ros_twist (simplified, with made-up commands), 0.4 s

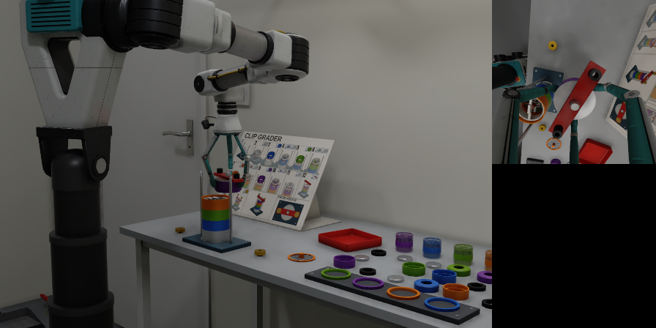R 602 -42 953, -1 -1 -100, 79 -61 -1, 74, tips 0 -42 199, 38 23 199, -37 22 199. Base. Camera -1041 -951 1283, 88 45 -14, 46 -89 -1

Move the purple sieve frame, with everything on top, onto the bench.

twist: {linear: {x: 0.074, y: 0.017, z: -0.178}, angular: {x: -0.01, y: 0.00, z: -0.36}}
gripper: {position: 0.059}
thumb: {thumb_x: 0.000, thumb_y: 0.000, thumb_z: 0.000}
index: {index_x: 0.000, index_y: -0.003, index_z: 0.000}
middle: {middle_x: 0.001, middle_y: 0.003, middle_z: 0.000}
cmd_vel: {linear: {x: 0.000, y: 0.000}, angular: {z: 0.000}}
